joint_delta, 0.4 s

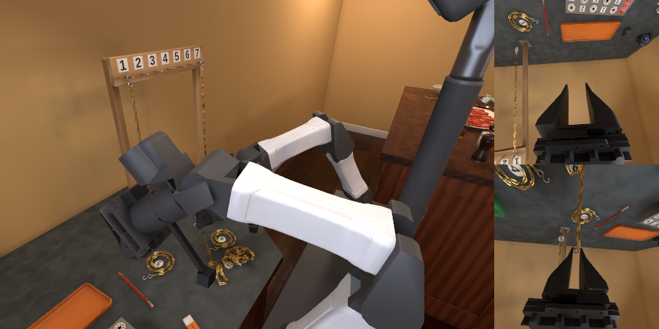R joints 54 35 71 34 115 33, 425 110 954, 68 21 -70, -22 97 7, 13. L joints -11 -22 104 48 90 -3, 371 361 1111, 76 14 -63, -15 99 4, 32. Camera 30 572 1497, 42 -76 -50, -86 -50 4

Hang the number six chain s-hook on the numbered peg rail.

R514364538446488371497 L500500500500500500499
